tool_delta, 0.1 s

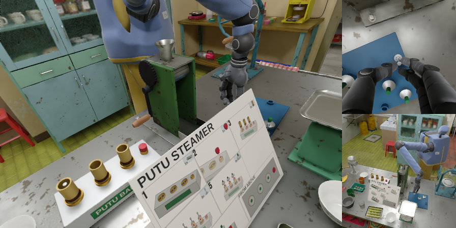R 224 464 689, -7 100 5, -37 -7 93, 3, tips 0 -15 176, 15 14 178, -15 8 178. Base. Camera 529, -6 59 80, 99 11 0

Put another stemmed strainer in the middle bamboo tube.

R500500500500500500498t500509497i500493499m500499498 B500500500
